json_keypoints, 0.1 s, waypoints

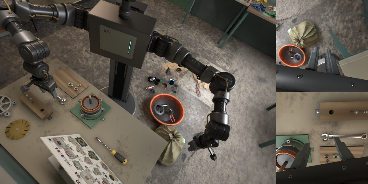R 492 -240 183, 0 0 -100, -14 -99 0, 60. L 478 620 75, 1 -1 -100, 51 -86 1, 17. Base. Camera 858 215 973, -58 -1 -81, -27 95 18
{"right": {"points": [492.7, -240.5, 303.1, 497.9, -200.7, 183.1, 486.8, -279.8, 183.0]}, "left": {"points": [477.6, 620.5, 194.9, 487.8, 603.9, 75.0, 469.1, 635.3, 74.7]}, "base": [0.0, 0.0, 0.000]}

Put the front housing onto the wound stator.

{"right": {"points": [499.2, -267.8, 297.7, 507.4, -228.9, 177.6, 490.1, -306.9, 177.7]}, "left": {"points": [477.1, 620.1, 195.3, 487.2, 603.6, 75.4, 468.5, 635.0, 75.1]}}
